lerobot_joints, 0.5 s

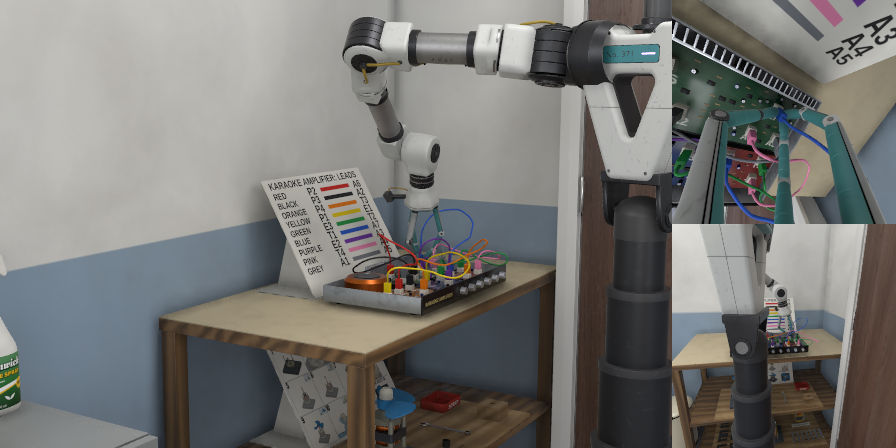R joints 102 52 121 103 -78 -33 3, -76 -677 894, -23 -22 -95, -93 -24 28, 3, tips 0 -15 197, 4 2 200, -3 2 200. Torso joints 496. Base. Camera 1673 1065 1345, -64 -76 -15, -76 64 0
{"j1.pos": 101.6, "j2.pos": 51.7, "j3.pos": 120.8, "j4.pos": 102.9, "j5.pos": -77.6, "j6.pos": -32.5, "j7.pos": 2.7, "grip.pos": 2, "thumb_x.pos": 0.0, "thumb_y.pos": -15.3, "thumb_z.pos": 197.1, "index_x.pos": 3.8, "index_y.pos": 2.1, "index_z.pos": 200.0, "middle_x.pos": -3.3, "middle_y.pos": 2.0, "middle_z.pos": 199.8, "t1.pos": 495.6, "forward.pos": 0.0, "left.pos": 0.0, "turn_left.pos": 0.0}

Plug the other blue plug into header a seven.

{"j1.pos": 100.5, "j2.pos": 50.9, "j3.pos": 122.5, "j4.pos": 101.0, "j5.pos": -83.9, "j6.pos": -31.0, "j7.pos": 9.9, "grip.pos": 24, "thumb_x.pos": 0.0, "thumb_y.pos": 7.3, "thumb_z.pos": 189.1, "index_x.pos": -31.8, "index_y.pos": -18.4, "index_z.pos": 179.0, "middle_x.pos": 31.2, "middle_y.pos": -17.6, "middle_z.pos": 179.3, "t1.pos": 495.4, "forward.pos": 0.0, "left.pos": 0.0, "turn_left.pos": 0.0}
